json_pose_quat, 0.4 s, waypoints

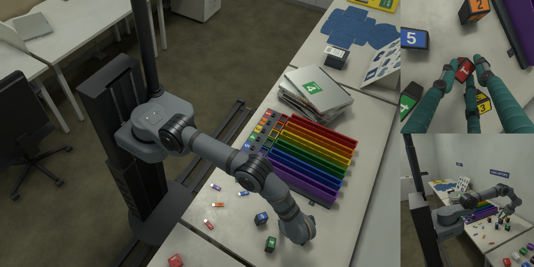R 657 77 63, -10 46 -88, -18 86 47, 35. Base. Camera 591 -477 1192, -33 51 -79, 84 54 0
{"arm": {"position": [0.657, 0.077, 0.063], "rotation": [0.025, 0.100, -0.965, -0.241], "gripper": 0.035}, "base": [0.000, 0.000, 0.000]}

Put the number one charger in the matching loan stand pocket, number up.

{"arm": {"position": [0.651, 0.093, 0.104], "rotation": [0.023, 0.096, -0.965, -0.242], "gripper": 0.000}}
